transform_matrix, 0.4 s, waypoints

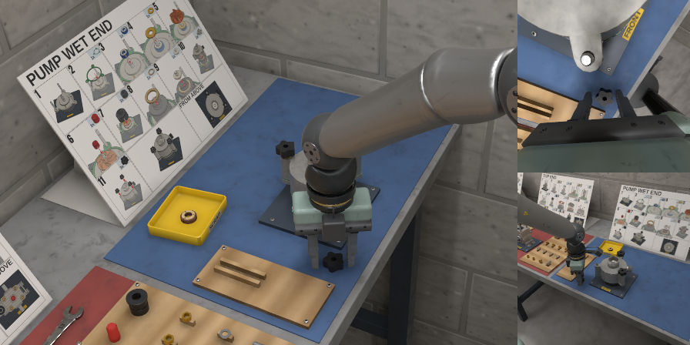R 432 -126 884, 0 0 -100, -86 -50 0, 44. Camera 71 607 1714, 43 -65 -62, -87 -49 -8
matrix: 0.503 -0.864 -0.001 0.432 -0.864 -0.503 0.003 -0.126 -0.003 -0.001 -1.000 0.884; gripper: 0.044

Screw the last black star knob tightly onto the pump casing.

matrix: 0.503 -0.864 -0.001 0.432 -0.864 -0.503 0.003 -0.126 -0.003 -0.001 -1.000 0.883; gripper: 0.018
